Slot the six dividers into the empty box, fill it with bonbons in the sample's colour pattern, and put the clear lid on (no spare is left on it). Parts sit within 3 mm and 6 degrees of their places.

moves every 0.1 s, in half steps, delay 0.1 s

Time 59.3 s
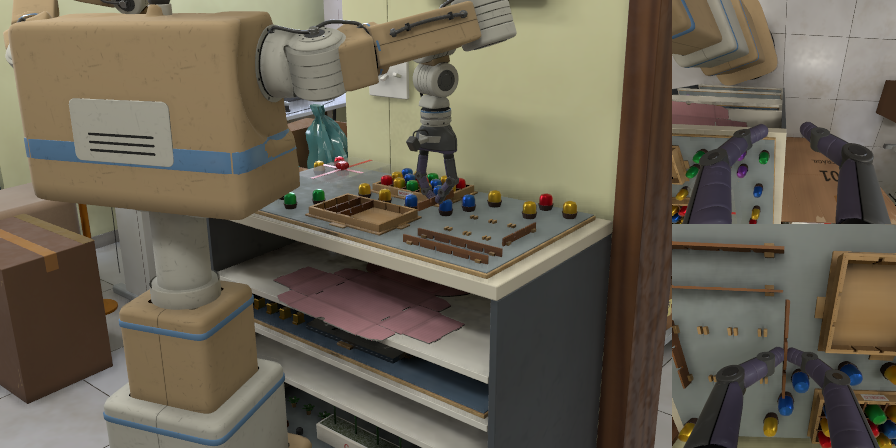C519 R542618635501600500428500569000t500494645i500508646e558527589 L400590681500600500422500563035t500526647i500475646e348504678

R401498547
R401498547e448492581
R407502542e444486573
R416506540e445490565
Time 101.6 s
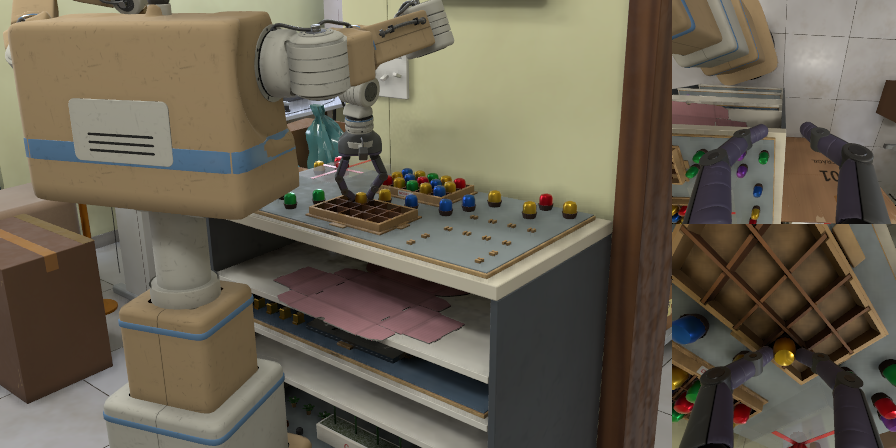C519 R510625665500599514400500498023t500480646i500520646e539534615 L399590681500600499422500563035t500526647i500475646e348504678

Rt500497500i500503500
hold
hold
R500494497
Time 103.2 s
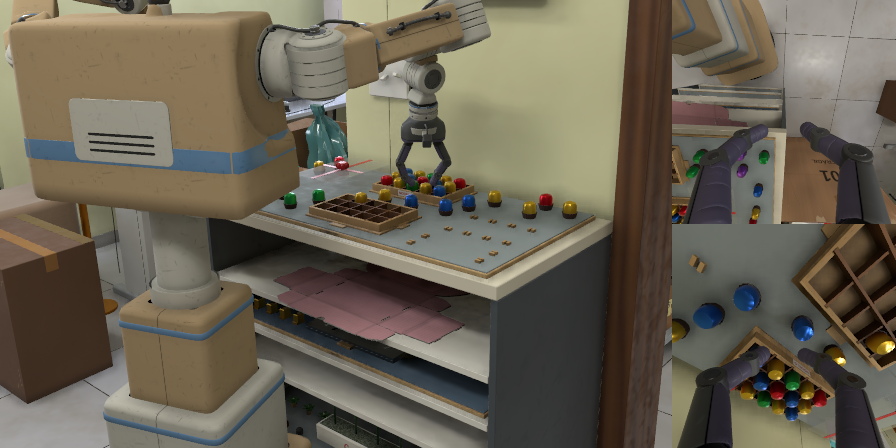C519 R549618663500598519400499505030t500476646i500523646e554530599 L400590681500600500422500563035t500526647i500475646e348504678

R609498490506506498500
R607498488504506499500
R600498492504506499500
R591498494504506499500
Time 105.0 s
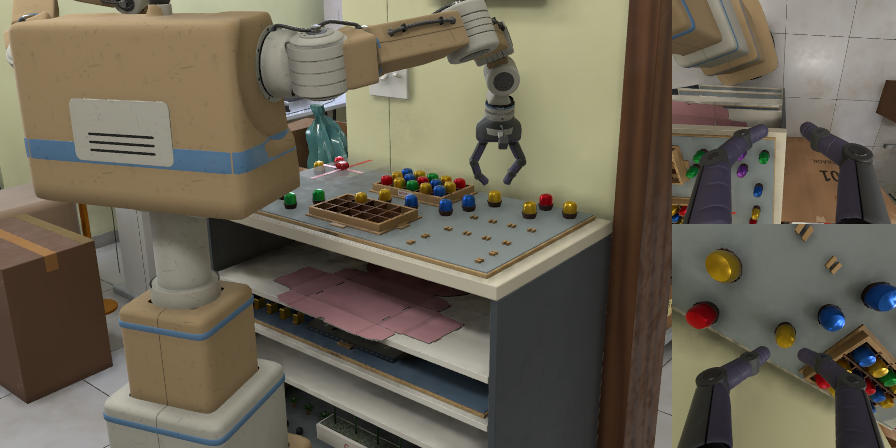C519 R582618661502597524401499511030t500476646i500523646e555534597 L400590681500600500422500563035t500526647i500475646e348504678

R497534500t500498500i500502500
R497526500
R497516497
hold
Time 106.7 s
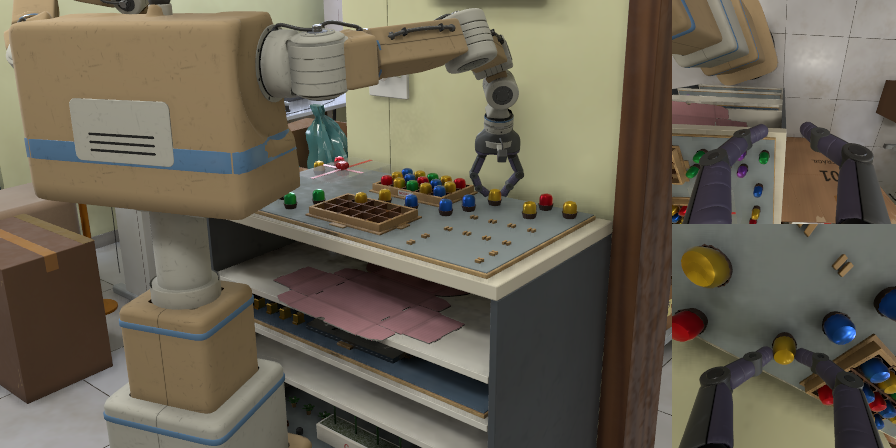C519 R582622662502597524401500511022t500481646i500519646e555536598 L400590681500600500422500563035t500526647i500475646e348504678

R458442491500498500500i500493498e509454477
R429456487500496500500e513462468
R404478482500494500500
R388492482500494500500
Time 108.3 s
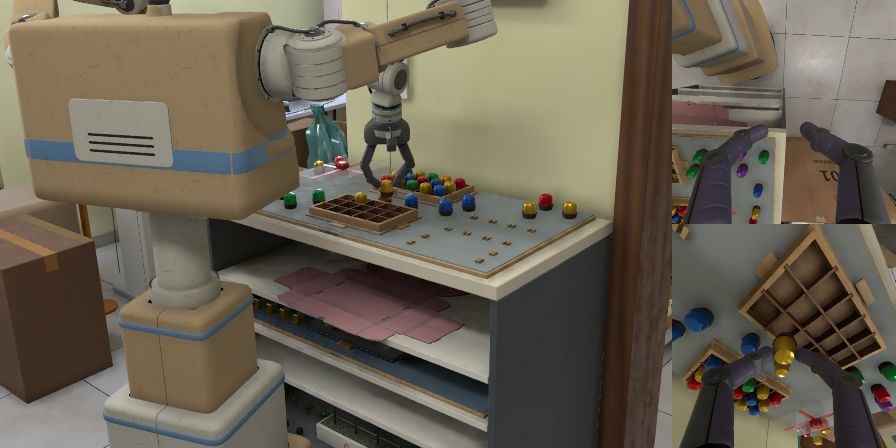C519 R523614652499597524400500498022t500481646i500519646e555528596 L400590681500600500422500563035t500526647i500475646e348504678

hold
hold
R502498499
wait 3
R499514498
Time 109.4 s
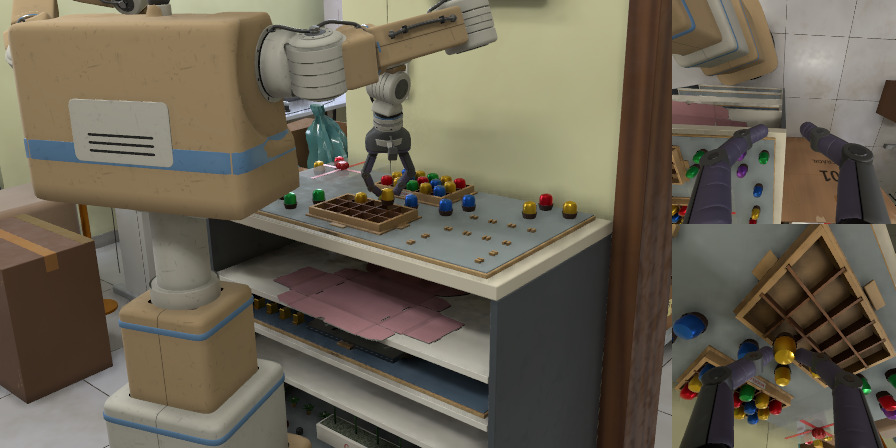C519 R524621653499597524400500498022t500481646i500519646e555532597 L400590681500600500422500563035t500526647i500475646e348504678

R500518497
R499508498
hold
hold
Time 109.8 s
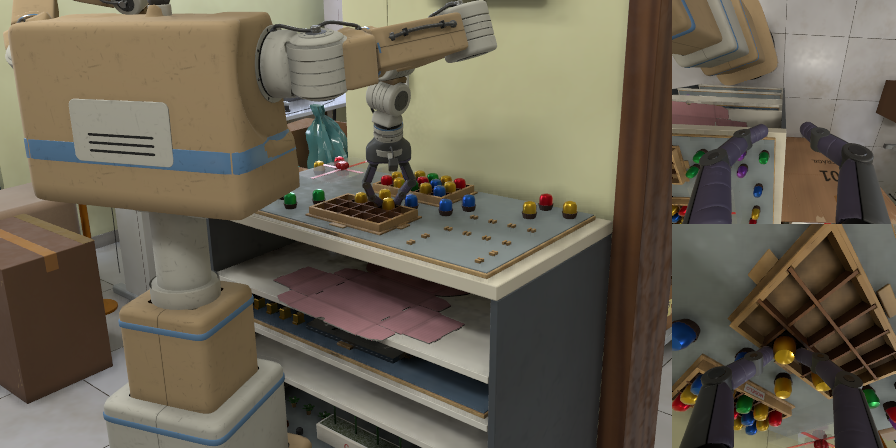C519 R524625653500597524400500498022t500481646i500519646e555534598 L400590681500600500422500563035t500526647i500475646e348504678

hold
Rt500502499i500497499
Rt500499500i500499500
Rt500498500i500502500
Rt500497500i500504500
Rt500497500
Ri500502500
hold
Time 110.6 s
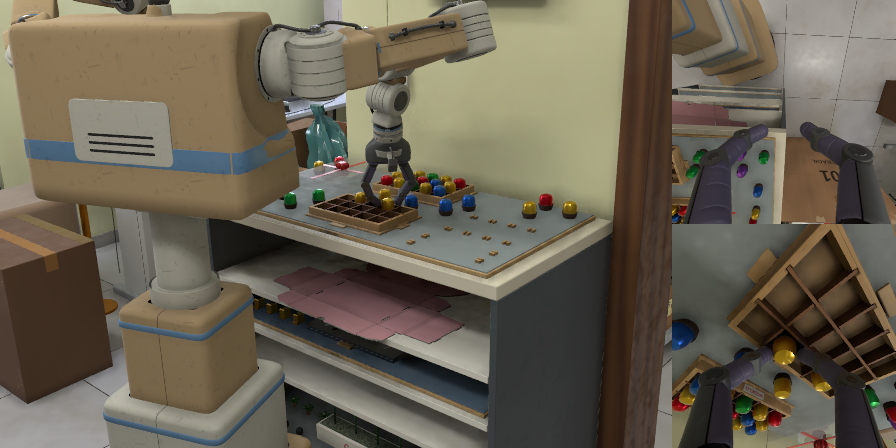C519 R524625653500597525400500498028t500478646i500523646e555534598 L400590681500600499422500563035t500526647i500475646e348504678

hold
R500486497t500497501
R500468497
R506460498t500498500
R516468497500504500500t500500499
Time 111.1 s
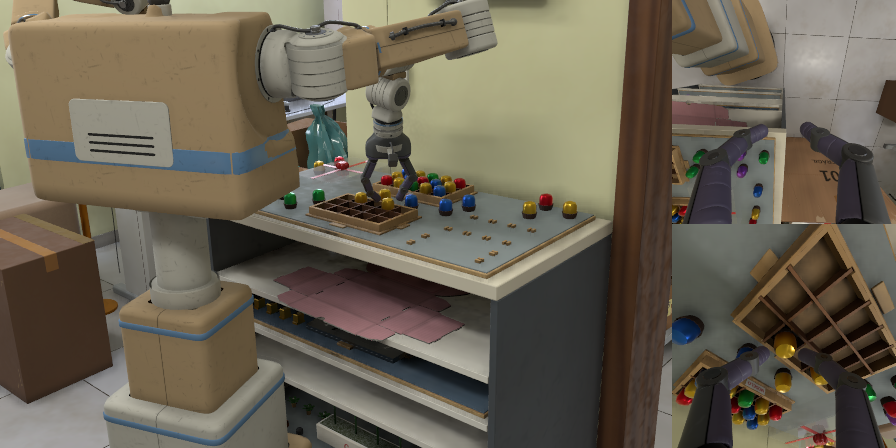C519 R524620653500597525400500498031t500475647i500523646e555532596 L400590681500600500422500563035t500526647i500475646e348504678

R541480496502508499500
R570488496504512499500e517492465
R591494496506516498500
R603498495506518498500
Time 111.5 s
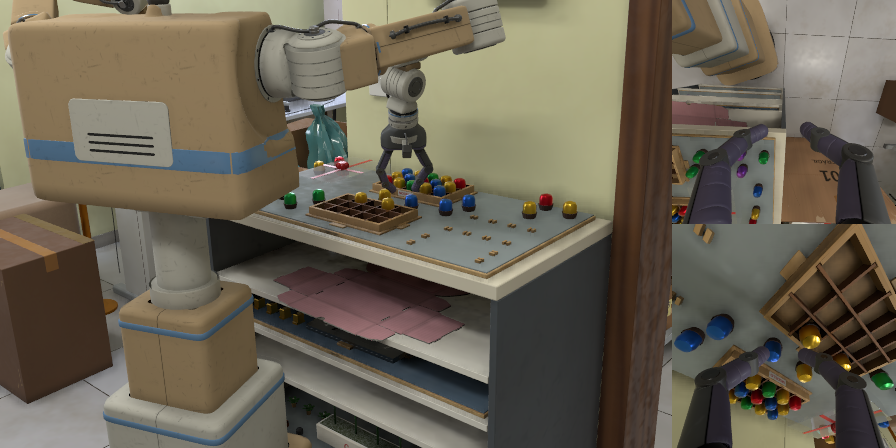C519 R537617653502596527400501507031t500476646i500523646e559530589 L400590681500600499422500563035t500526647i500475646e348504678

R605498495507520499500
R605498495507520499500
R608498495507520496500
R605498495507520496500
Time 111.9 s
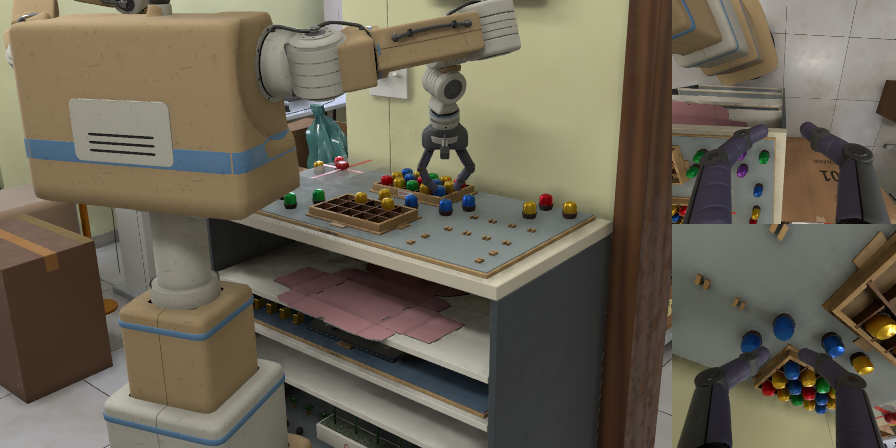C519 R560618652507595530402501520031t500476646i500523646e562532580 L400590681500600500422500563035t500526647i500475646e348504678

R605498495507520496500
R604498496506520498500
R607498496506520498500e500504503
R604496496507520496500e498504510
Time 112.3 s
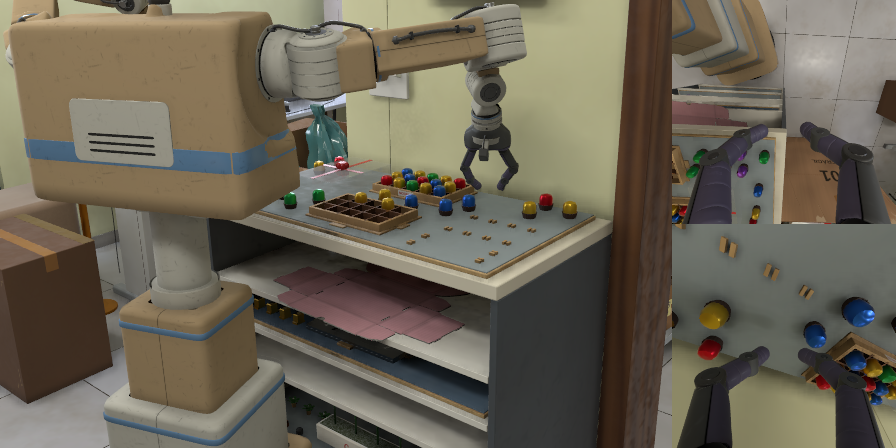C519 R583618652512594533406500534031t500476646i500523646e563534578 L400590681500600500422500563035t500526647i500475646e348504678

R600496497507520496500e495506519
R595496498507518496500
R580496498505514496500
R560498497505512496500
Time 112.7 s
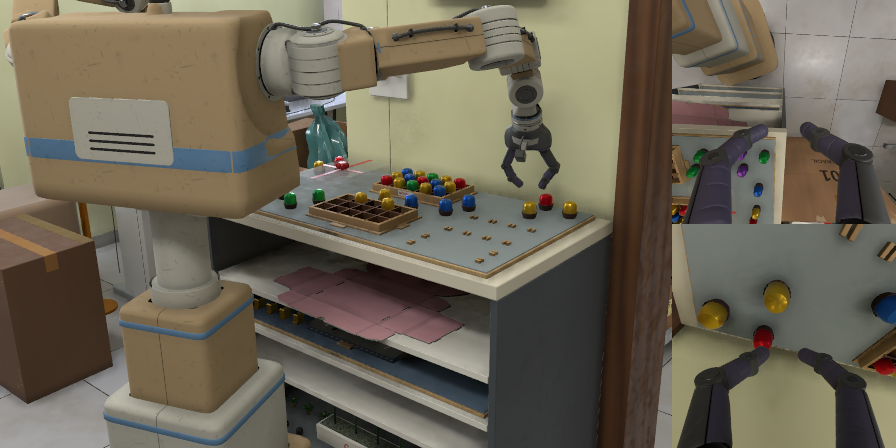C519 R603618651517592535411499545031t500476646i500523646e562536582 L400590681500600500422500563035t500526647i500475646e348504678

R533496499503508497500
R513494500
hold
hold
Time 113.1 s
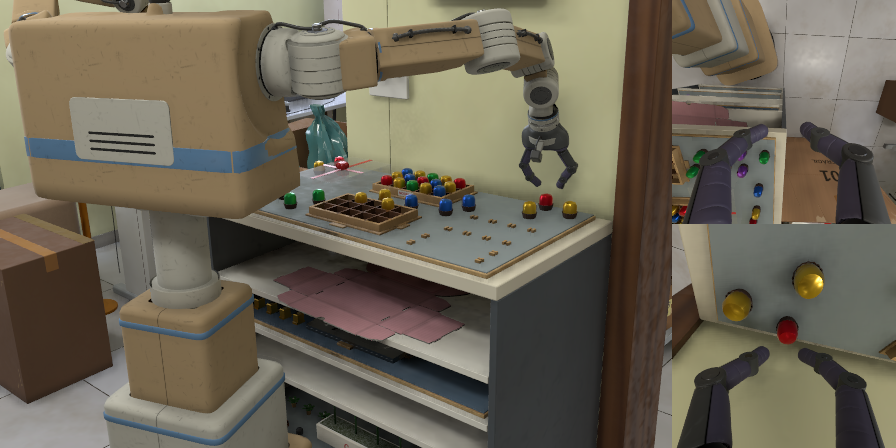C519 R608618652519591536412500548031t500476646i500523646e562537584 L400590681500600500422500563035t500526647i500475646e348504678

hold
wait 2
R493496498
hold
hold
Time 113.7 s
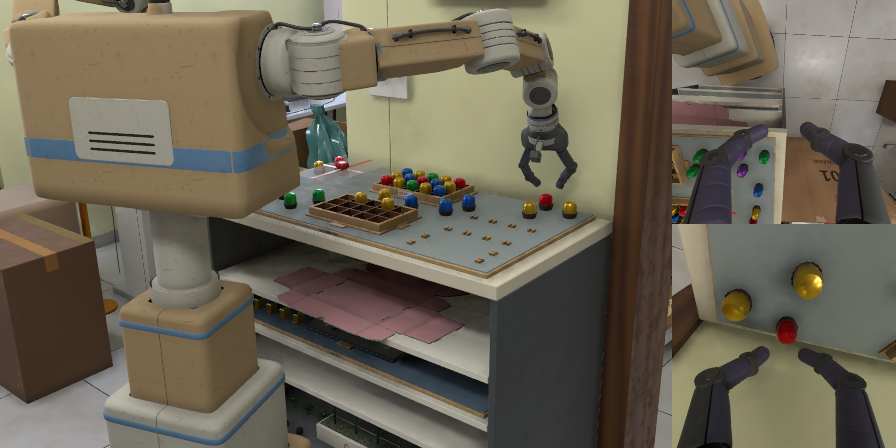C519 R607618652519591536412500548031t500476646i500523646e562537584 L400590681500600500422500563035t500526647i500475646e348504678

hold
R494514500t500498500i500502500
R494530500
R494534500
R496526498
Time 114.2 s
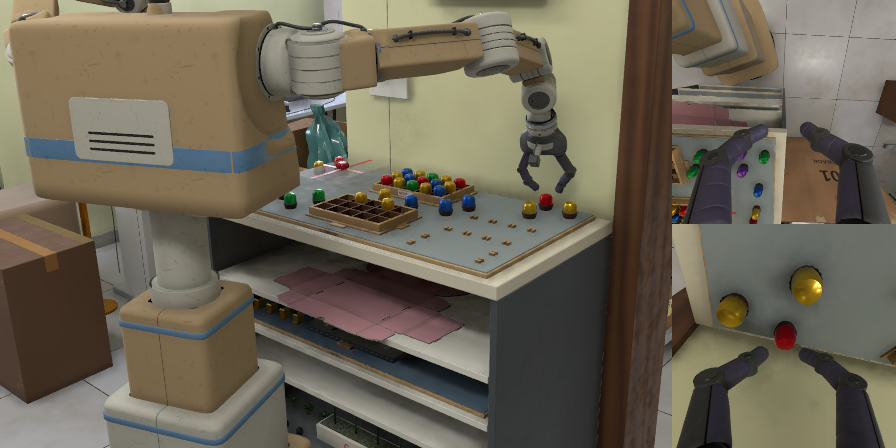C519 R607622652519591536412500548034t500474646i500525646e561540585 L400590681500600500422500563035t500526647i500475646e348504678

R497514500
hold
R496496498
hold
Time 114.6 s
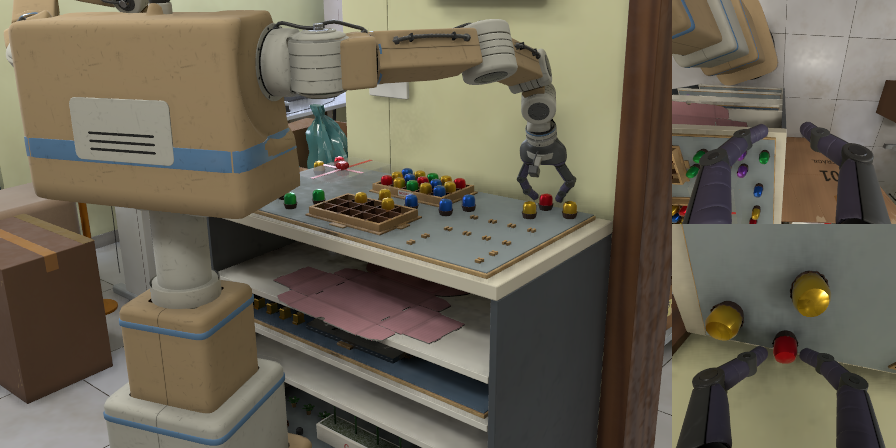C519 R607626652519591536412500548034t500474646i500525647e561541585 L400590681500600500422500563035t500526647i500475646e348504678

Rt500504500i500495500
hold
Rt500504500i500495500
Rt500504500i500495500
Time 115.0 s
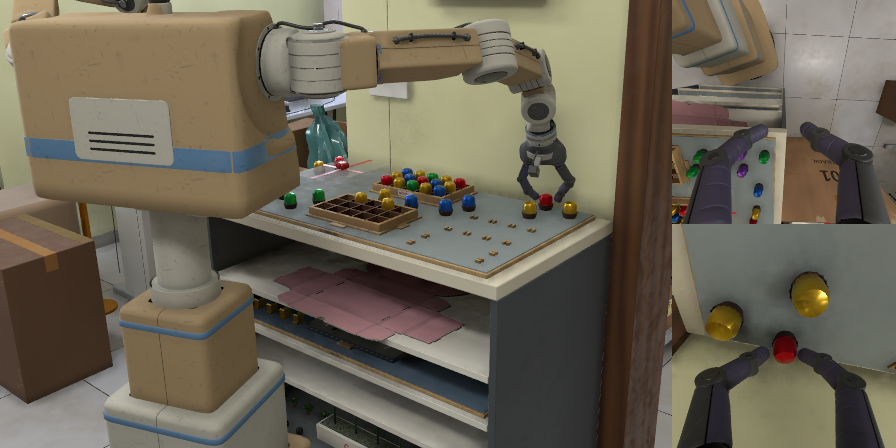C519 R607626652519591536412500548027t500477646i500521647e561541585 L400590681500600500422500563035t500526647i500475646e348504678

Rt500504500i500495500
Rt500499500i500499500
Rt500502499i500494498
Rt500503499i500493497
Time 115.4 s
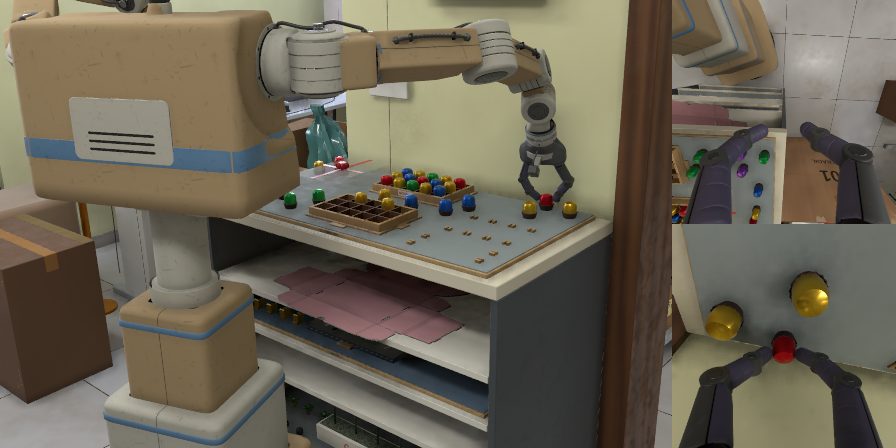C519 R607626652519591536412500548024t500478646i500520647e561541585 L400590681500600500422500563035t500526647i500475646e348504678

R496492498t500505499
R496472498
R492450496i500495499
R473442496500496500500
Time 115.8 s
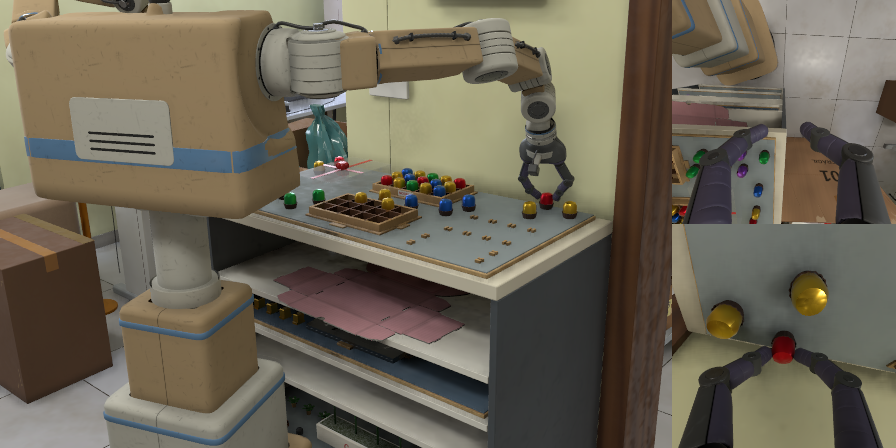C519 R607622652520591536412500548022t500479646i500518646e562539584 L400590681500600500422500563035t500526647i500475646e348504678

R451448494500492500500
R424464493500486500500
R403484490500482500500
R390494491500478500500
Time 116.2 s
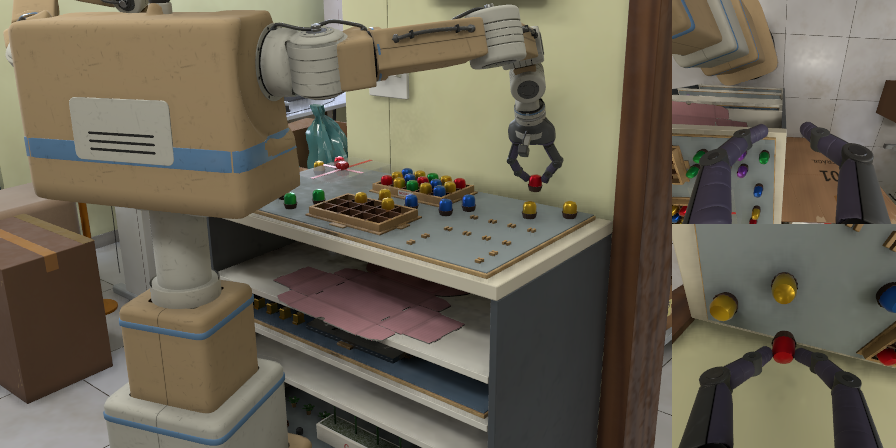C519 R596614651517591537409500542022t500480646i500519646e564534574 L400590681500600500422500563035t500526647i500475646e348504678

R390496491498478501500e504492473
R387498490498478501500e501492486
R386500489498478501500e501496492
R386500489500476503500e500500497
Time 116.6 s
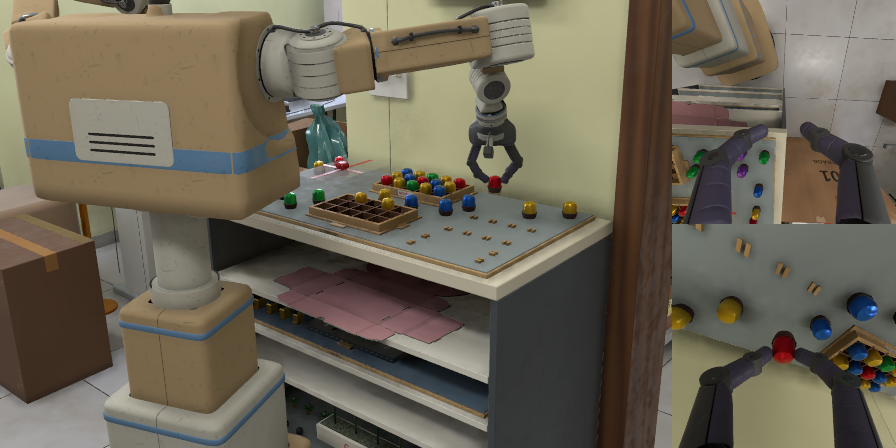C519 R573614649512591539404501528022t500480646i500519647e565533569 L400590681500600499422500563035t500526647i500475646e348504678

R390498491500478503500e498496510
R389498492500478500500
R390498491500478500500
R394498489500478503500
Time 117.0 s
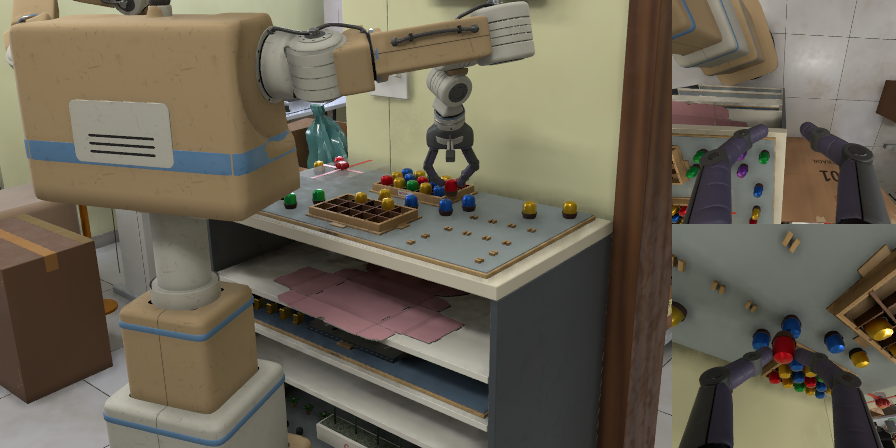C519 R550614647506591541401501512022t500480646i500519647e565532571 L400590681500600500422500563035t500526647i500475646e348504678

R401498492500480503500
R421498493498484501500
R445498494498490501500
R471498496500494500500
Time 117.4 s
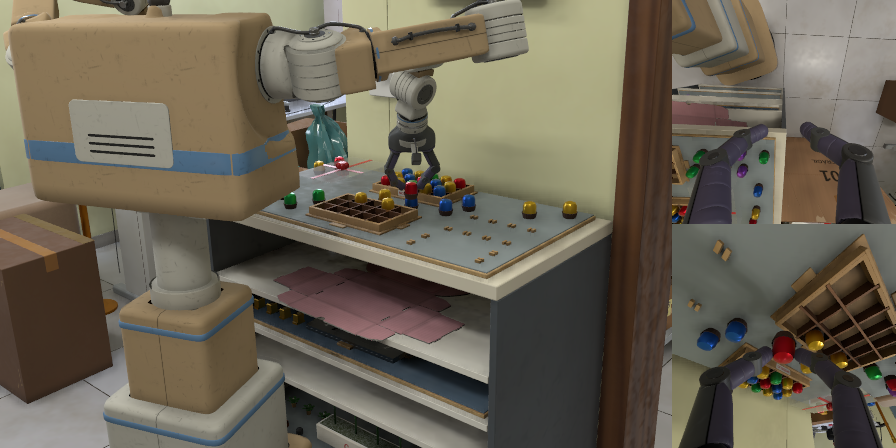C519 R532614646500591541400500500022t500480646i500519647e563532577 L400590681500600500422500563035t500526647i500475646e348504678

hold
hold
hold
hold
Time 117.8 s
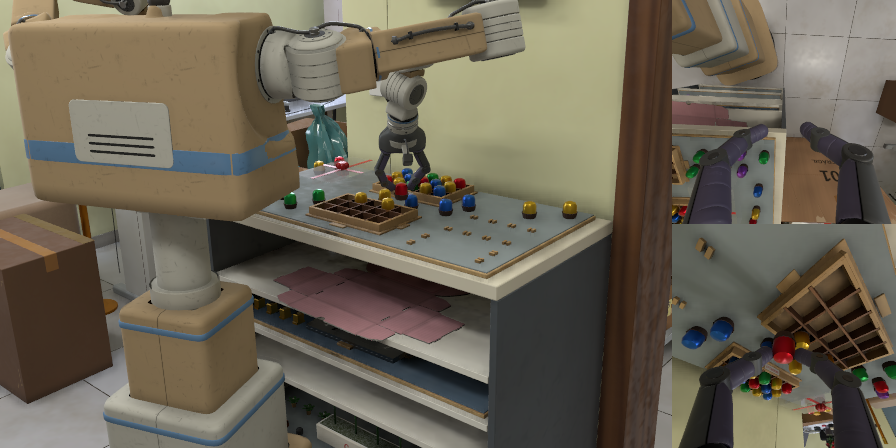C519 R530615645500591541400500498022t500480646i500519647e563532578 L400590681500600500422500563035t500526647i500475646e348504678

hold
hold
R502498499
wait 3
R496514498
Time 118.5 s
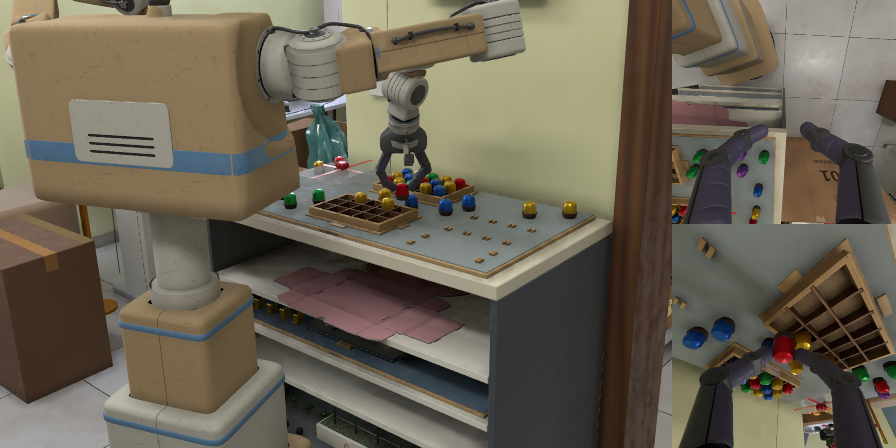C519 R531615646500591541400500498022t500480646i500519647e563532578 L400590681500600500422500563035t500526647i500475646e348504678

R496532498
R497538497
R499532498e499516508
R497526497e498508507
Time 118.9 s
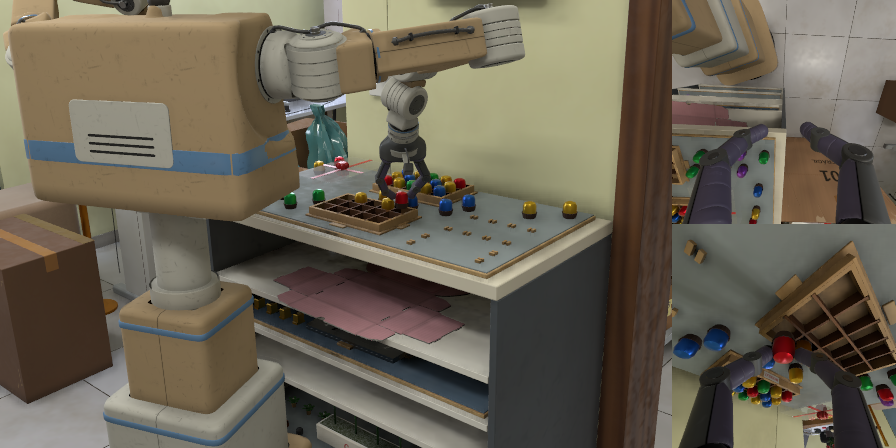C519 R530621645500591541400500498022t500480646i500519647e563536579 L400590681500600500422500563035t500526647i500475646e348504678

R499518498e498508504
hold
R499500498
hold
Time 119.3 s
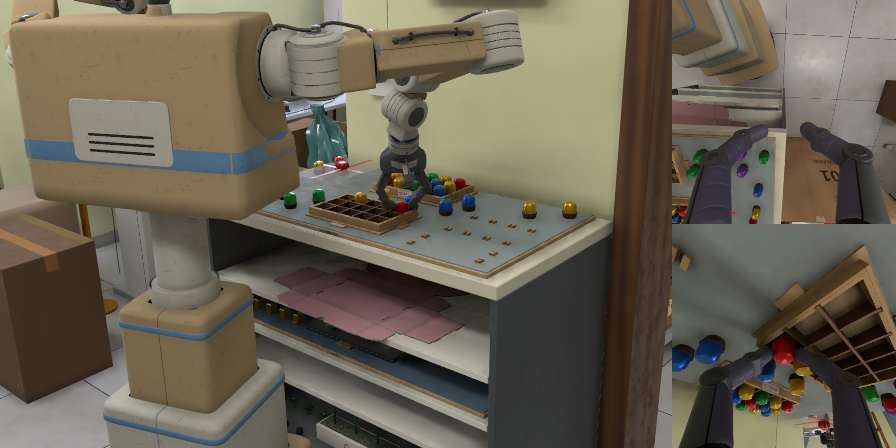C519 R530625646500591541400500498022t500480646i500519647e563537579 L400590681500600500422500563035t500526647i500475646e348504678

hold
Rt500503499i500496499
Rt500501500i500499500
Rt500499500i500501500
